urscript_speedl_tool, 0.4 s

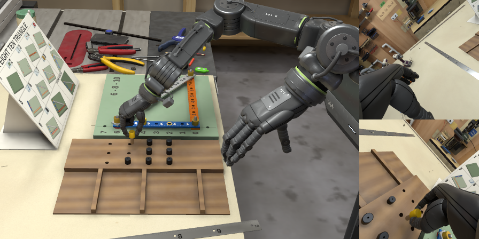R -111 746 1081, 0 100 1, -98 0 -21, 5, tips 13 26 104, 13 52 105, 6 37 57, -8 34 51, -17 33 46. L 137 436 592, 0 100 0, 98 0 17, 81, tips 13 10 103, 18 -89 104, 3 -90 105, -11 -90 102, -24 -88 86. Base. Camera 829, 2 54 84, 100 -3 0

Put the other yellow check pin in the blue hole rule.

speedl(in_tool([-0.128, -0.169, -0.017, 0.00, 0.01, -0.10]), a=5) # right
rq_move(255) # right
set_thumb([0.000, 0.000, 0.000]) # right
set_index([0.000, 0.000, 0.000]) # right
set_middle([0.000, 0.000, -0.004]) # right
set_ring([0.000, 0.000, -0.003]) # right
set_little([-0.001, 0.000, -0.005]) # right
speedl(in_tool([0.001, 0.000, 0.000, 0.00, 0.00, 0.00]), a=5) # left
rq_move(0) # left
set_thumb([0.000, 0.000, 0.000]) # left
set_index([0.000, 0.000, 0.000]) # left
set_middle([0.000, 0.000, 0.000]) # left
set_ring([0.000, 0.000, 0.000]) # left
set_little([0.000, 0.000, 0.000]) # left
set_base([0.000, 0.000, 0.000])
